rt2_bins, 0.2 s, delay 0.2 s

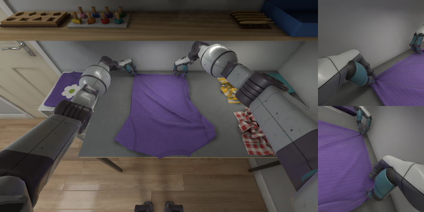R 918 -168 836, -8 -9 -99, 62 78 -12, 40, tips 21 27 153, 29 88 155, 6 88 155. L 960 187 827, 7 -49 -87, -92 30 -24, 0, tips 19 -48 154, 32 -61 155, 6 -63 156. Base. Head 0 54. Camera 156 0 1488, 58 0 -81, 0 -100 0

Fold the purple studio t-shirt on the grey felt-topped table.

0 128 116 128 128 128 128 169 128 128 128 128 128 128 128 128 128 128 128 128 128 128 128 255 128 128 128 128 128 128 128 128 128 128 128 128 128 128
